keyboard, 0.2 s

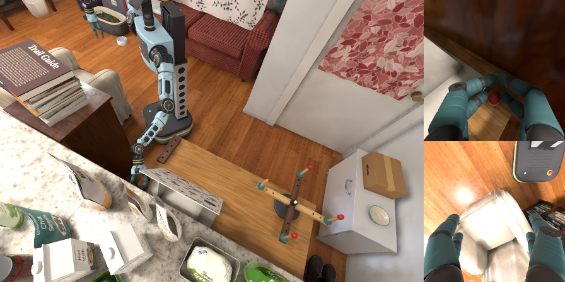R -759 899 1473, 0 100 0, 51 0 -86, 112, tips 19 -66 131, 19 66 131, -19 66 131, -19 -66 131. L -270 1111 356, 14 56 -82, -99 0 -17, 0, tips 19 10 127, 19 -4 126, -19 -18 130, -19 17 131. Base. Camera 1831, 10 84 53, 99 -12 0

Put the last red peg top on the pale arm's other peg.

L> z17 thumb 0 7 3 index 0 -14 6 middle 0 -14 6 ring 0 16 7
